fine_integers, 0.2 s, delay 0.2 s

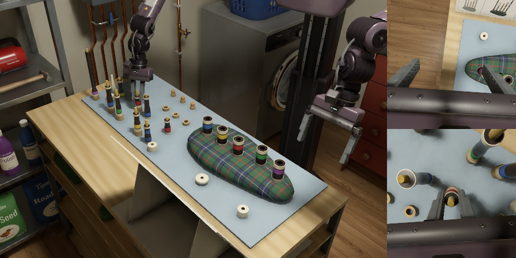R 491 -486 77, 27 11 -95, 38 -93 0, 23. L 611 300 290, 34 -5 -94, -15 -99 -1, 110. Base. Camera 1389 499 903, -63 -49 -60, -61 79 0
49081,-48574,7723,-29924,-5854,-4545,2261,61114,29996,28997,30635,-2398,5408,11000,0,0,0

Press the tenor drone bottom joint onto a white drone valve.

49096,-48507,10058,-29912,-5853,-4529,0,61120,29975,29014,30621,-2389,5413,11000,-1,-6,3
